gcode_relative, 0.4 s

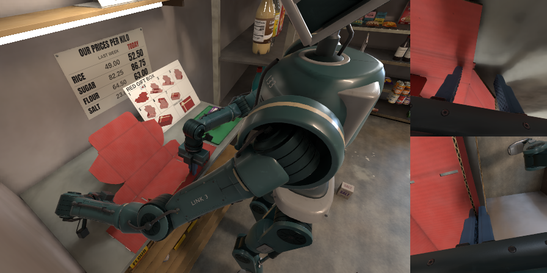R 358 95 60, 5 13 -99, -100 6 -4, 2. L 543 330 21, -3 -53 -85, 100 -7 0, 53. Base. Camera 51 514 698, 37 -65 -66, -89 -46 -5

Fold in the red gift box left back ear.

T1 G91 G1 X-0.2 Y-0.3 Z0.0 A0.0 B0.0 C0.0 S0.0
T2 G91 G1 X-5.3 Y-0.2 Z-0.2 A-0.1 B-0.2 C-0.1 S0.0
